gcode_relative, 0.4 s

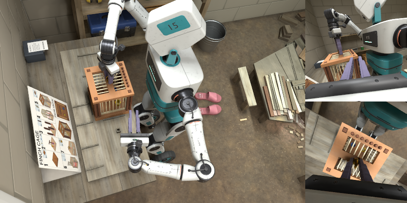R 368 -50 1119, 0 0 -100, -30 95 0, 25. L 303 179 1134, -27 -96 -7, -96 27 -1, 21. Base. Camera 542 706 2328, -26 -41 -87, -94 32 12

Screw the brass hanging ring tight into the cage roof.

T1 G91 G1 X0.2 Y-0.4 Z0.6 A0.0 B0.1 C-47.4 S0.0
